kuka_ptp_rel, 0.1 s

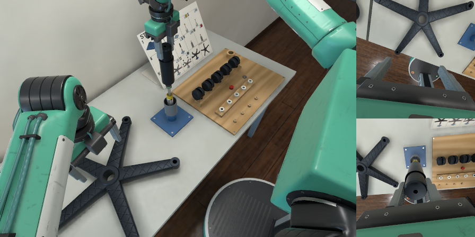R joints 105 32 -89 92 -77 98 -112, 607 -130 386, 0 0 -100, -11 -99 0, 45. L joints 111 54 -94 110 106 -98 56, 528 271 385, 0 0 -100, 0 -100 0, 110. Torso joints 621. Base. Camera 243 350 843, 32 -47 -82, -85 -52 -3

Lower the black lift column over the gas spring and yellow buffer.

R: PTP_REL {A1 -1.17, A2 0.35, A3 -1.07, A4 0.88, A5 -1.08, A6 -1.70, A7 0.21}
R: GRIP(34.9)
L: PTP_REL {A1 -0.19, A2 0.07, A3 -0.12, A4 0.17, A5 -0.20, A6 0.24, A7 0.05}
SET_torso({t1 2.6})
